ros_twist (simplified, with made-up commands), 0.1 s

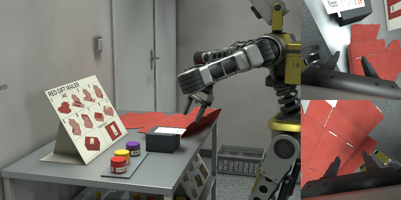R 406 -97 928, -7 3 -100, -68 -73 3, 66. L 342 190 920, 36 15 -92, 89 -36 29, 66. Base. Camera -384 1809 1355, 49 -85 -20, -87 -49 -2

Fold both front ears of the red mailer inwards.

right_twist: {linear: {x: -0.122, y: -0.139, z: 0.000}, angular: {x: -0.18, y: -0.79, z: -1.11}}
right_gripper: {position: 0.066}
left_twist: {linear: {x: 0.000, y: 0.000, z: 0.000}, angular: {x: 0.00, y: 0.00, z: 0.00}}
left_gripper: {position: 0.066}
cmd_vel: {linear: {x: 0.000, y: 0.000}, angular: {z: 0.00}}
